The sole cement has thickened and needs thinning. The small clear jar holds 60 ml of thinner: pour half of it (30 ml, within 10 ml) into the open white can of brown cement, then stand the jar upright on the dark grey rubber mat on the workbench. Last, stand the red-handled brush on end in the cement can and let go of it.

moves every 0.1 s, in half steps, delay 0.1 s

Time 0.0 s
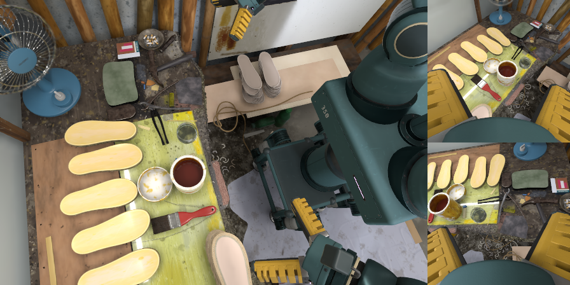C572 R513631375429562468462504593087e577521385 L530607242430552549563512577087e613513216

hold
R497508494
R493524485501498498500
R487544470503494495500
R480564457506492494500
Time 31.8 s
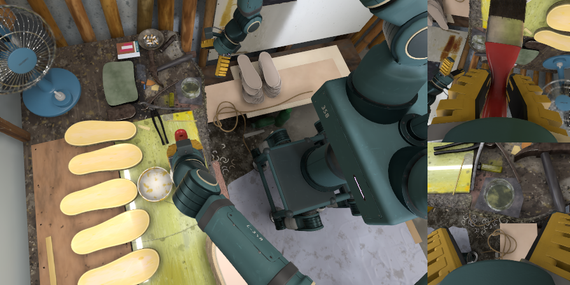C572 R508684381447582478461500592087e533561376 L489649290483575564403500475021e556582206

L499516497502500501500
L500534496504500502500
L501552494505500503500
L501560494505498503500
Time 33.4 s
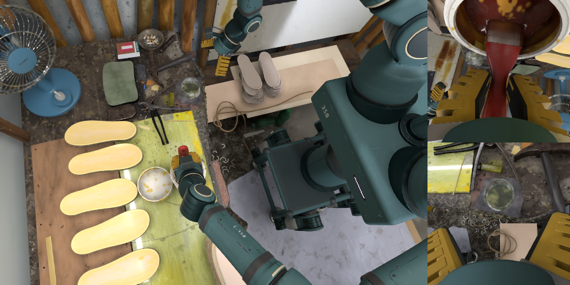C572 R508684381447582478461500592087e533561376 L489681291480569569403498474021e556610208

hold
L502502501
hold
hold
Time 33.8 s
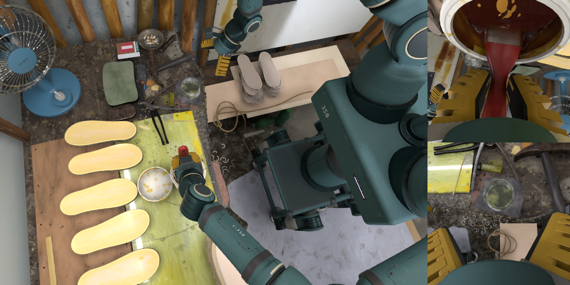C572 R508684381447582478461500592087e533561376 L489682291480569569403498474021e556611208

hold
hold
hold
hold
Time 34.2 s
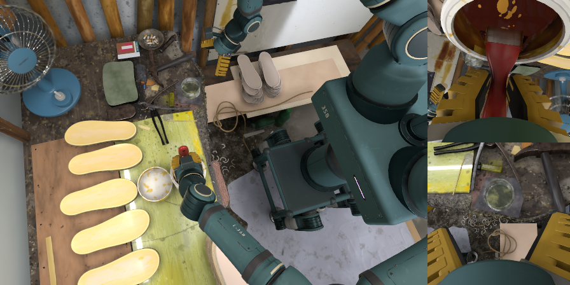C572 R508684381447582478461500592087e533561376 L489682291480569570403498474021e556611208

L500502500501500498536
hold
hold
hold
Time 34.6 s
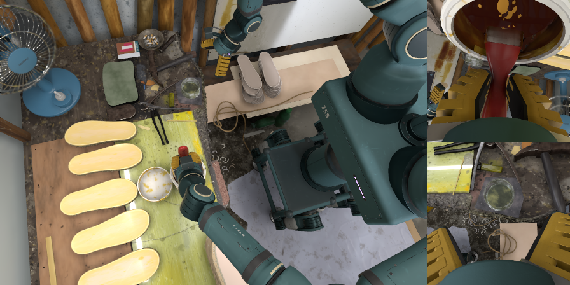C572 R508684381447582478461500592087e533561376 L489682291480569570403499474021e556611208

hold
hold
L498498499500500500503
L501492494
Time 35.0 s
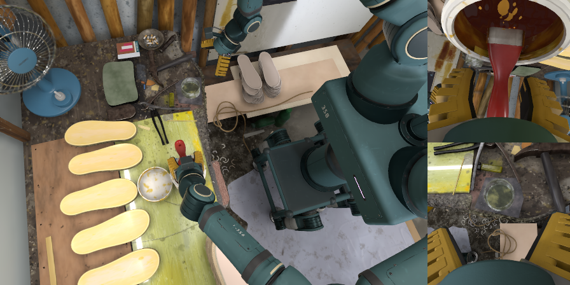C572 R508684381447582478461500592087e533561376 L489683291481569570403499474057e556611208

L505482482500500500507
L510470469
L511460458502500501506
L516456454
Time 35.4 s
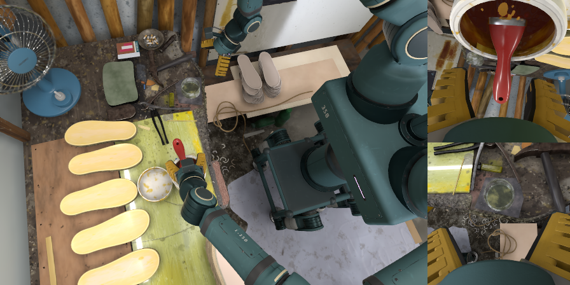C572 R508684381447582477461500592087e533561376 L490678287480569570403499474071e559607203

L523458453500500500507
L536456451
L547452444500500500505e547462439
L548456446
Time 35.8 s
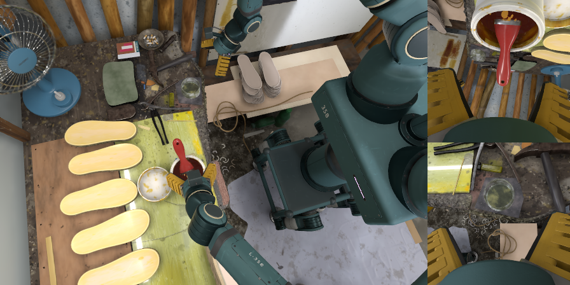C572 R508684381447582477461500592087e533561377 L496669277480569570404498474084e566599191

L546460450
L535470465
L526480473
L513490484
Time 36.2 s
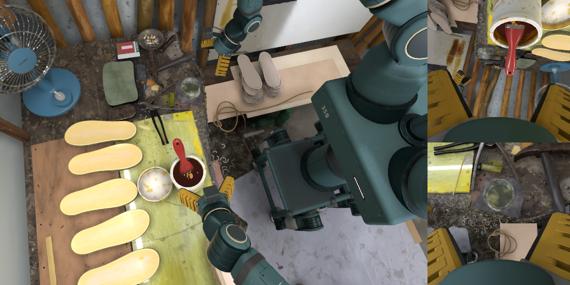C572 R508684381447582477461500592087e533561377 L505661267480569570404498474086e575593183

hold
hold
hold
hold
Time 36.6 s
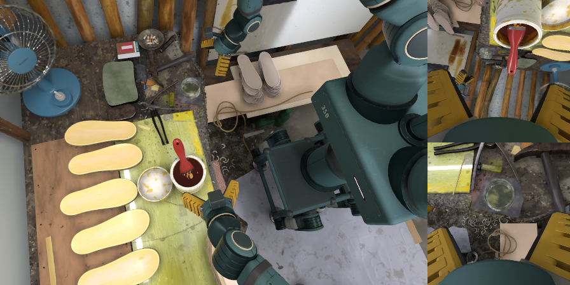C572 R508684381447582477461500592087e533561376 L506660266480569570403498474086e576593183

hold
hold
hold
hold
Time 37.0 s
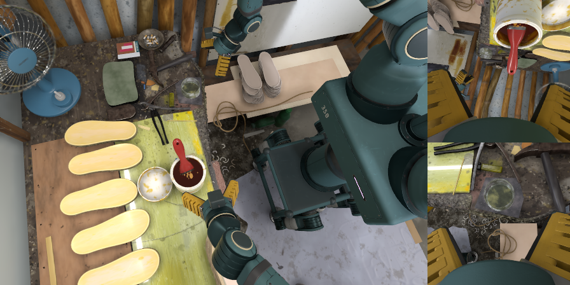C572 R508684381447582478461500592087e533561376 L506660266480569570403498474086e575593183

hold
hold
hold
hold
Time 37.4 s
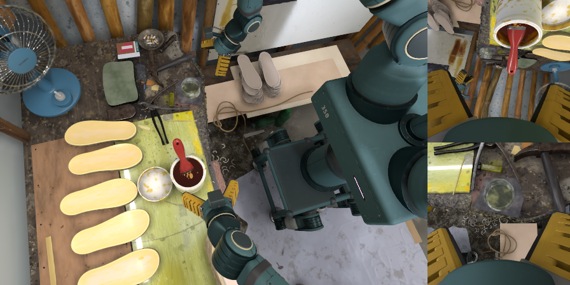C572 R508684381447582478461500592087e533561376 L506660266480569570403498474086e575593183

hold
hold
hold
hold
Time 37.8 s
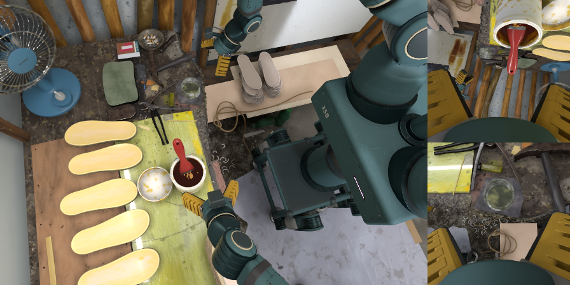C572 R508684381447582478461500592087e533561376 L506660266480569570403498474086e575593183

hold
hold
hold
hold
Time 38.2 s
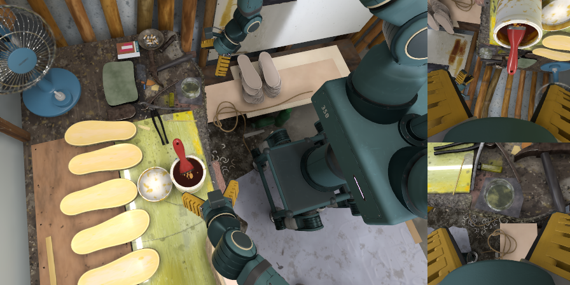C572 R508684381447582478461500592087e533561376 L506660266480569570403498474086e575593183

done
